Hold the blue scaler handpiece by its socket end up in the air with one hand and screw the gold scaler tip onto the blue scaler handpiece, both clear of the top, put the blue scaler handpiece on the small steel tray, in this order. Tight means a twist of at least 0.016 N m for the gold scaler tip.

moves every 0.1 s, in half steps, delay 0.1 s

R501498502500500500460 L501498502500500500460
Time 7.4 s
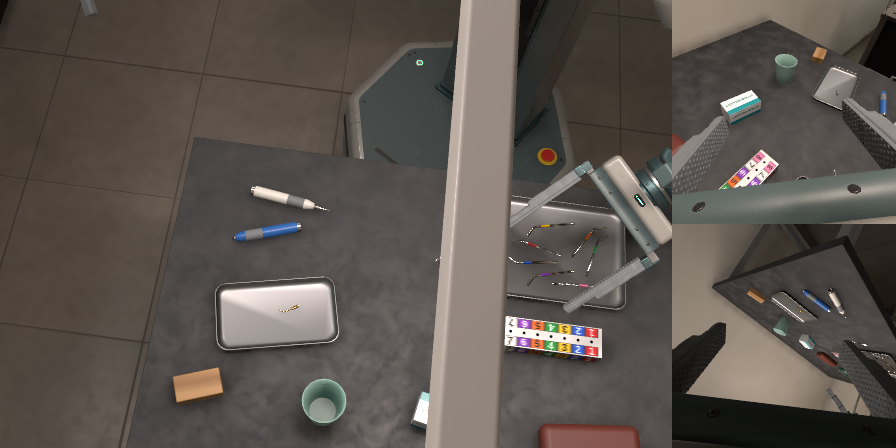C565 R443764461528555421580532551128e455786567 L586775362423549459443476578128e697800409

R502500499501498502460 L494502506501502497460
R503502493504494507460 L481506511500504493460
R504508484508488514460 L454516521502508485460
R506514471512480521460 L428526532504512476468
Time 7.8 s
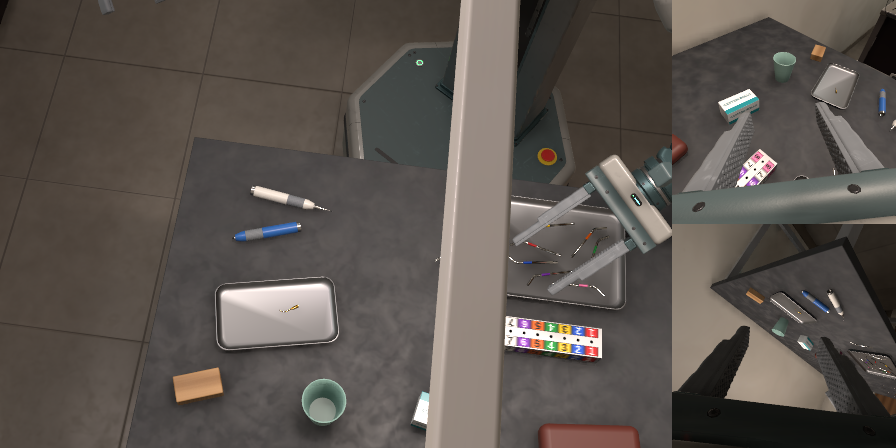C565 R444764460528556422579533552062e455786566 L584775363424551460443477579056e696799408

R505518462515476526476 L412534539506514468500e416448403
R506520459518472529500 L403538544507516465500e377470404
R505520457517472532500 L400538546508518463500e350482410
R506520456518470534500e480454432 L391538552507520461500e325490418
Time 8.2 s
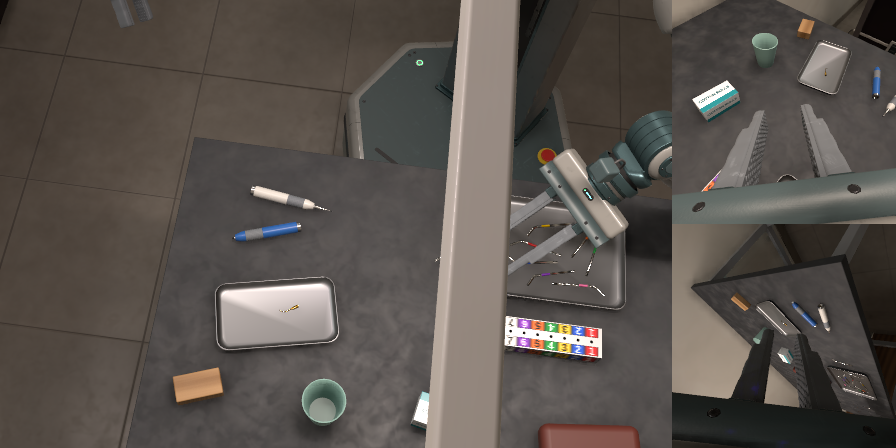C565 R444767455530566431567538564024e452782558 L571781368430564467446483582039e686792395

R507520454519468535500e479442438 L386538555508522458500e316480426
R506522452522466536500e480438435 L381540558508522458500e322456429
R503524451522466536500e481432437 L379540559509522457500e336428433
R503524451522466536500e484432435 L381540558509522457500e346408438
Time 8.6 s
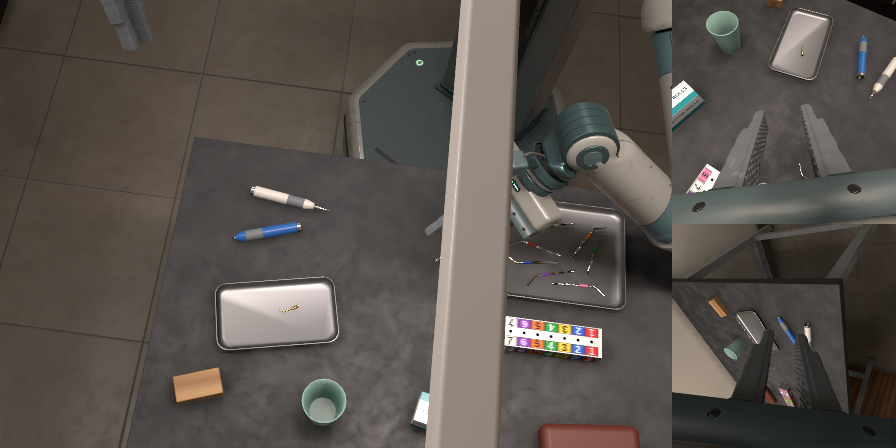C565 R445771447527578443547541579024e449774548 L553788376443579478452490587039e659790383

R503522451520466537500e486428438 L382540557508522455500e347396447
R502520452520466537500e490430436 L382540557508522455500e343402464
R501520451520466537500e496436430 L383540554509522457500e336408480
R502520450520466537500e499434428 L381540555509522457500e332412496
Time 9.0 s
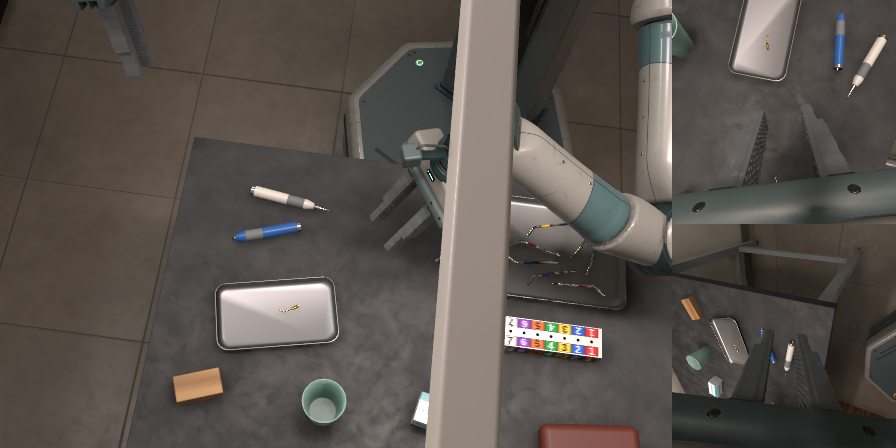C565 R445775439521588457523538590024e447763539 L534794384461591487461496592039e635775374

R500520449520468537500e504438425 L383540554509522457500e329412510
R501518448521468539500 L381538555509522457500e324412526
R500518449521466539500e514444422 L385540553509520460500e326432544
R501518448521466539500e516444425 L396546548507518465500
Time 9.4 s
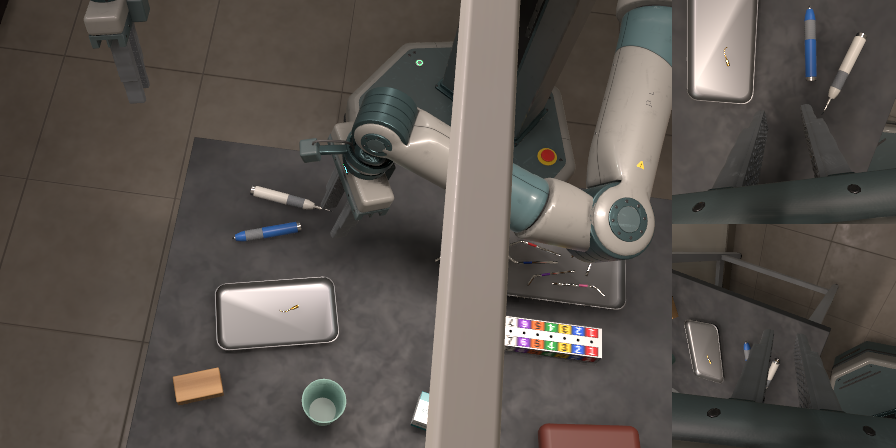C565 R445778431509595470500530595024e447754528 L515801392483598495472500596039e609762374

R500518449520466537500 L414556540506516471500
R501516451519468535500 L440572529505512481500
R500514453520470533500 L465582519503508489500
R500510461516476527500 L483578510
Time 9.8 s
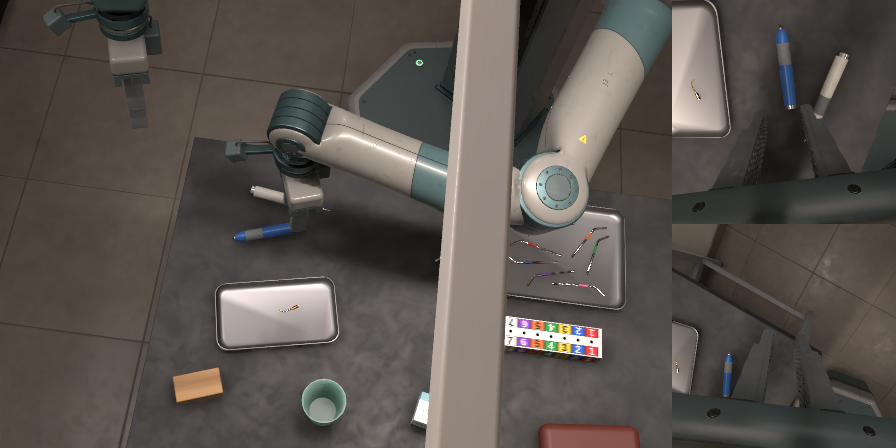C565 R445782422493598482476516596024e450745514 L502812398500600500480500598039e585758384

R501506471512482521500 L494562506
R501502483505488513500 L499536503
R503500493502494508500 L500518504
hold
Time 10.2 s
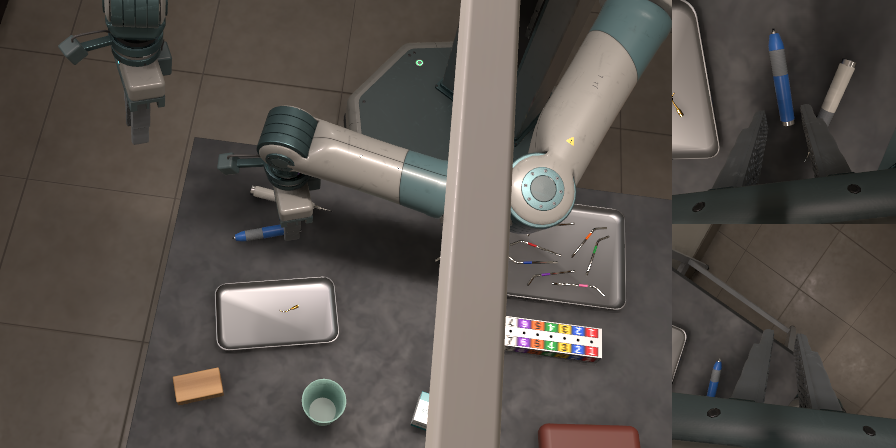C565 R445783418486598487467508594024e452743509 L501819398500600500481500598039e584761385

R503498501
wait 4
R504496502 L503496501
R505496501
hold
